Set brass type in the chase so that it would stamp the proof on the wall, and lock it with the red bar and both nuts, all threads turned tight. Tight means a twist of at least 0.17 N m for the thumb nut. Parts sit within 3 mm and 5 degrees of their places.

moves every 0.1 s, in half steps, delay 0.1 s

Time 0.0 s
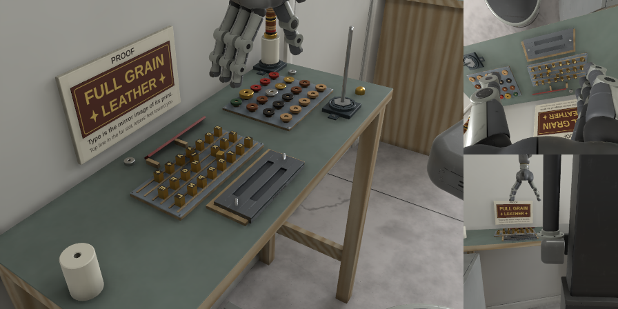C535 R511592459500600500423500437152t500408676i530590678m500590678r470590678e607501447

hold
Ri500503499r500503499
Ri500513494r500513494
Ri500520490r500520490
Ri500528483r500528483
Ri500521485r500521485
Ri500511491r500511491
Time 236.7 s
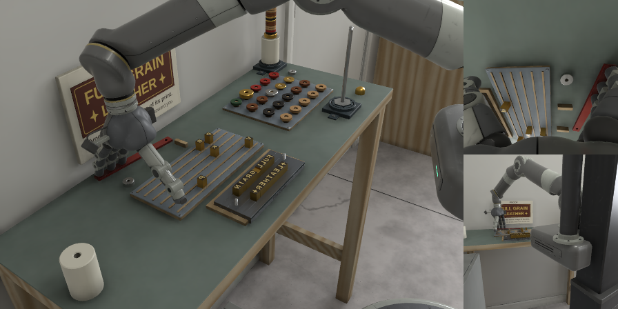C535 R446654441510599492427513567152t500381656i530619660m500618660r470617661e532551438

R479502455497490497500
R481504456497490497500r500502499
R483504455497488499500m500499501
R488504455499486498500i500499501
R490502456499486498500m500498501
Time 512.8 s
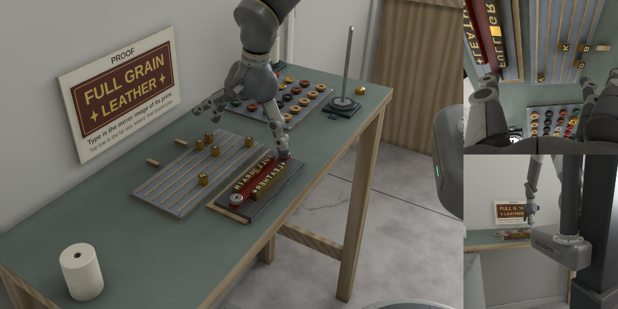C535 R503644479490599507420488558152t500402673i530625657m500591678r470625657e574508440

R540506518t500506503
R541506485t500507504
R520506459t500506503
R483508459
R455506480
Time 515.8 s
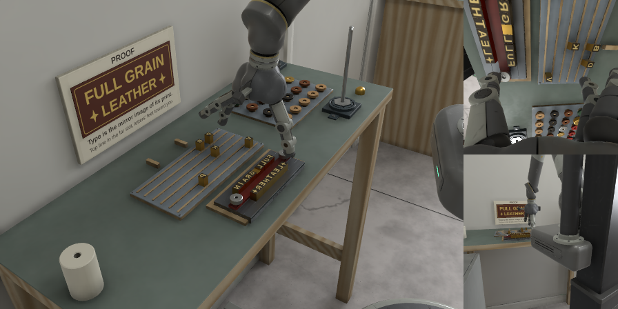C535 R505644475491599507419489558152t500406675i530625657m500591678r470625657e575507438

R480506545t500504502
R516506543t500506503
R544506521t500507504
R542506487t500507504
R520508459
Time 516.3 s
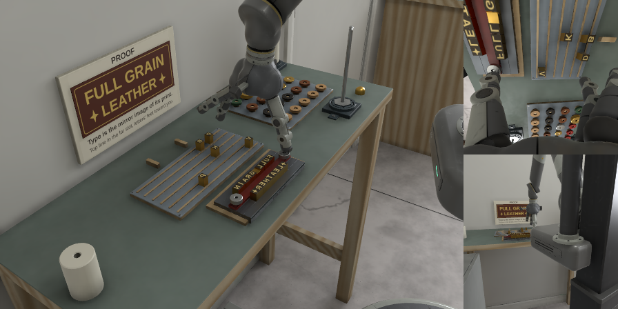C535 R509644479490599506420488559152t500409677i530625657m500591678r470625657e577507440

R484510461t500503501
R457510481
R466510512t500503501
R491508534
R503506533
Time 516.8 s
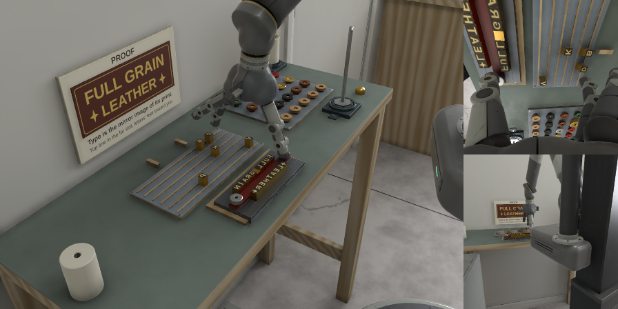C535 R504645477491599506419489558152t500404675i530625657m500591678r470625657e574508439

Rt500508503
hold
Rt500509503
R501506508t500509504
R517506515t500510504
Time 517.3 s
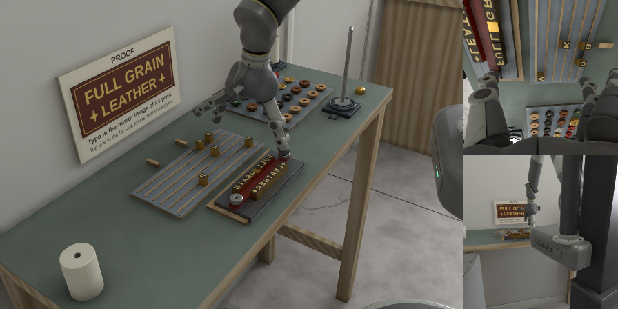C535 R505645479491599506420489559152t500405674i530625657m500591678r470625657e574508440

R532506519
R530506494t500510504
R516508465
R484510461t500504502
R455510480t500501501
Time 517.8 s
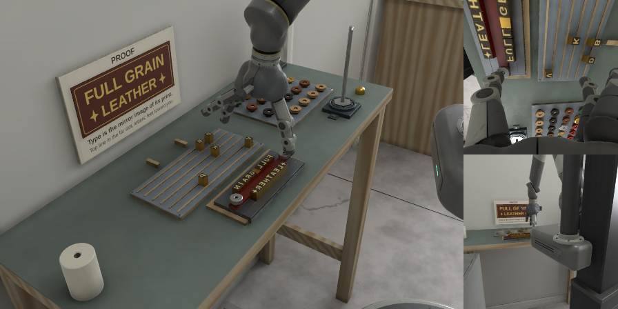C535 R508644475491599507419489558152t500413678i530625657m500591678r470625657e577507439

R457510516t500500501
R479510544t500501500
R518508542
R546506522
R542508487t500505502
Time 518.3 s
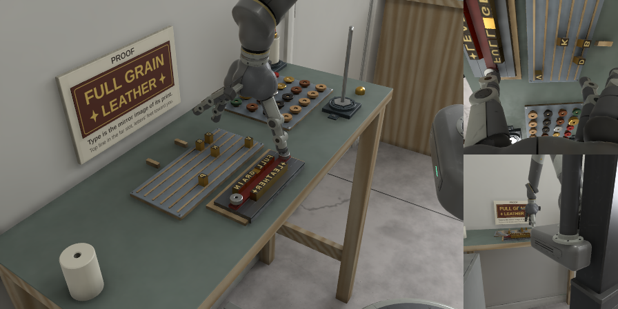C535 R507644481491599506420489559152t500409676i530625657m500591678r470625657e576508441

R520510459
R485512461t500499500
R457510481t500498500
R459510517t500498500
R481508543
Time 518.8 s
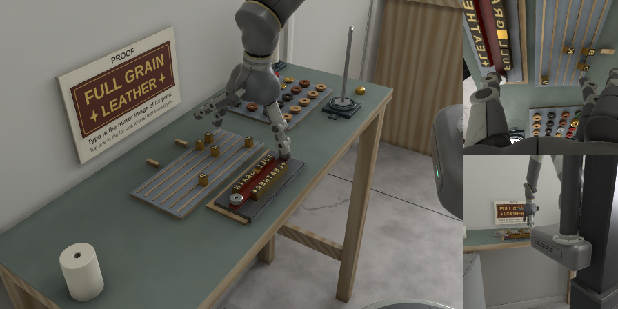C535 R503645476491599507419489557152t500404675i530625657m500591678r470625657e574508439

R515506541
R544506521t500507503
R541506485t500508503
R520508459
R483510459t500503501
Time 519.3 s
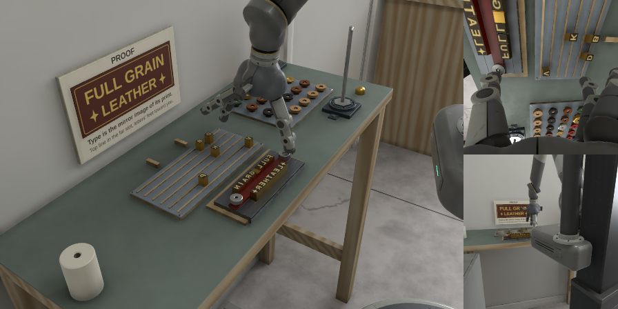C535 R509645477490599507419488558152t500409677i530625657m500591678r470625657e578506439

R455508482
R458508518
R480506545
R516506543
R544506523
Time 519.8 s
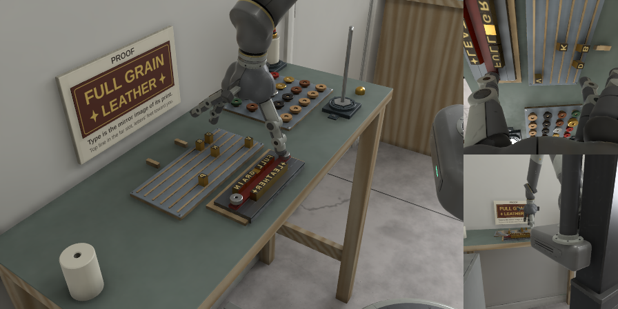C535 R504645480491599506420489559152t500405675i530625657m500591678r470625657e574509441

R541506485t500507503
R521508458
R485512461t500501501
R456510479t500499500
R457510516t500499500
